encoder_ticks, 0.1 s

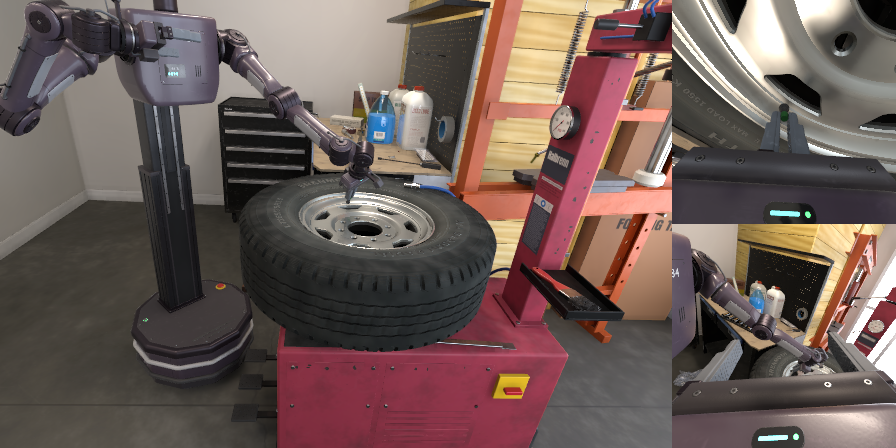R joints 18 52 15 127 -65 45 -128, 377 -120 1376, 0 100 -7, 94 2 34, 110. L joints 54 7 -19 17 39 -97 141, 562 368 909, -42 27 -87, -7 -96 -26, 9. Torso joints 870. Camera 1366 -640 1398, -59 69 -43, 74 67 6
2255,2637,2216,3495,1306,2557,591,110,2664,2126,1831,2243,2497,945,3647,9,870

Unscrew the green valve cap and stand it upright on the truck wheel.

2254,2637,2217,3496,1306,2557,591,110,2663,2127,1832,2245,2499,940,3642,24,870
